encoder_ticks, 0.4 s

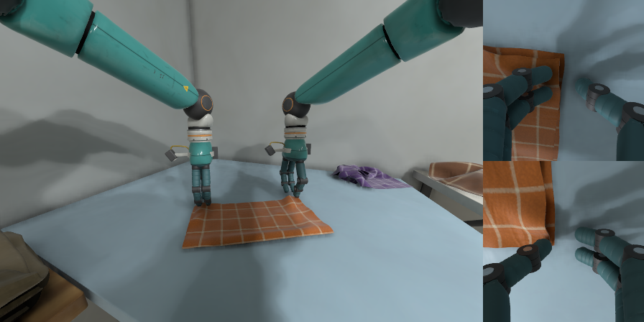R joints 112 41 -114 56 122 -69 25, 613 -196 -13, -10 -1 -100, 99 7 -10, 23, tips 0 -21 145, 12 19 147, -12 19 147. L joints 114 29 -110 56 -59 68 46, 590 57 -15, -8 -2 -100, 99 6 -8, 22, tips 0 20 145, 12 -19 146, -12 -19 146. Torso joints 426. Base. Head -5 15. Camera 195 -8 189, 96 -8 -26, -9 -100 0
3328,2520,748,2691,3441,1266,2330,23,0,-21,145,12,19,147,-12,19,147,3348,2375,796,2688,1373,2820,2573,22,0,20,145,12,-19,146,-12,-19,146,426,0,0,2048,1991,2220

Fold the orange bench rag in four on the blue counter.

3369,2562,749,2765,3413,1290,2367,22,0,-21,146,12,19,146,-12,19,147,3411,2422,803,2777,1339,2807,2551,44,0,31,145,12,-30,146,-12,-30,146,426,0,0,2048,1991,2220
